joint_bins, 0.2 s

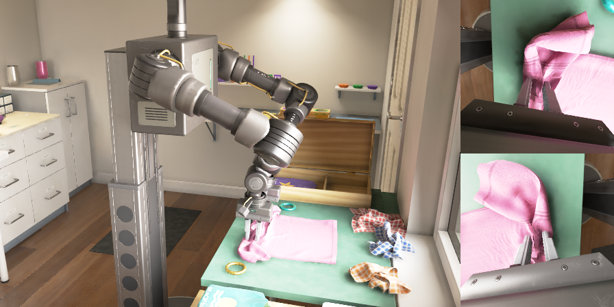R joints 70 8 -122 107 -57 -26 95, 317 -71 27, -6 7 -100, -100 1 6, 22. L joints 69 8 -121 106 -58 -26 94, 319 71 27, -6 -7 -100, 100 -1 -6, 22. Torso joints 805. Base. Camera 572 -1392 742, -23 92 -31, 97 25 1

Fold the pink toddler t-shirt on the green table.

129 128 129 130 126 128 130 52 129 128 129 130 126 128 130 52 128 128 128 128
